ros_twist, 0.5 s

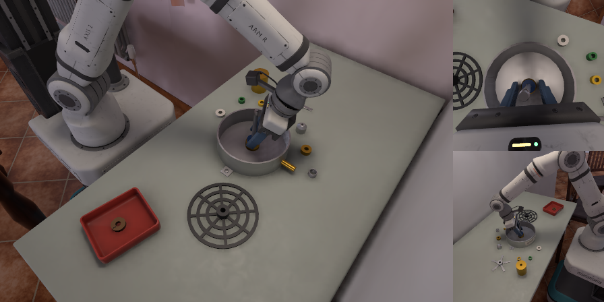R 450 209 44, -36 -21 -91, -48 88 -1, 43. Camera 719 -205 604, -40 47 -79, 75 66 1

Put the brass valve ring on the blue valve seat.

twist: {linear: {x: 0.000, y: 0.000, z: 0.160}, angular: {x: 0.00, y: 0.01, z: 0.00}}
gripper: {position: 0.043}
